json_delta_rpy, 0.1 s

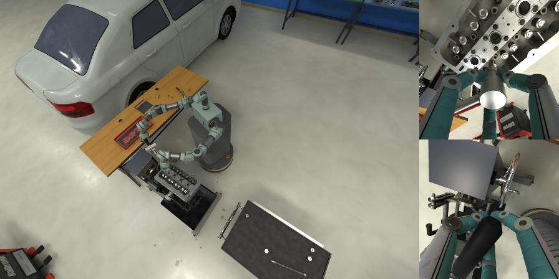R 662 -222 1012, 25 0 -97, -97 -3 -25, 5, tips 0 -10 146, 9 5 147, -9 6 147. L 645 188 1034, 17 5 -98, -1 100 5, 15, tips 0 21 146, 12 -5 145, -12 -6 145. Base. Camera 588 942 2515, -25 -43 -87, -78 62 -9

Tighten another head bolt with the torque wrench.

{"right": {"grip": 0.00, "middle": {"middle_x": 0.7, "middle_y": -1.8, "middle_z": 0.6}}, "left": {"grip": 0.19}, "base": {"forward": -4.7, "left": -1.4, "turn_left": 0.0}}
